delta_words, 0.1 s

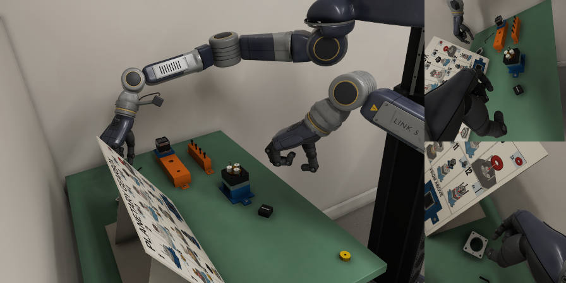R -290 489 815, 0 100 0, -47 0 -88, 8, tips 15 30 124, 15 63 126, 7 44 74, -10 40 66, -21 39 59. L 142 436 649, 0 100 0, 87 0 -49, 27, tips 16 -18 107, 16 -76 108, 6 -44 74, -10 -40 66, -22 -39 60. Base. Camera 607, -4 47 88, 100 9 0

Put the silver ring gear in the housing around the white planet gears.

R right 0 close 1t500500500i500500500m500499500r500501500l501500500 L right 2 away 3 cw 1 open 1t500500500m500500500r500500500l500500500 B502495509
